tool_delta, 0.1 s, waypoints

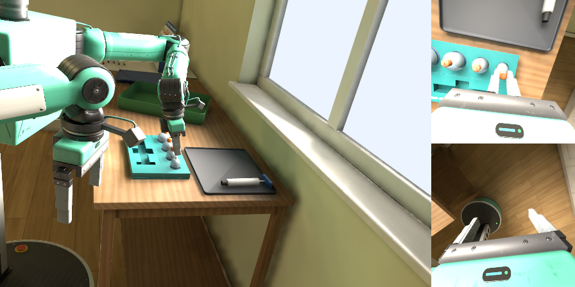R -169 392 555, 0 100 0, -11 0 -99, 110. L -31 543 1105, 21 98 7, 29 1 -96, 16. Base. Camera 633, 7 41 91, 98 -18 0

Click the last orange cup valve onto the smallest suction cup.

R500499500500500500500 L500500502500500501484 B500500500
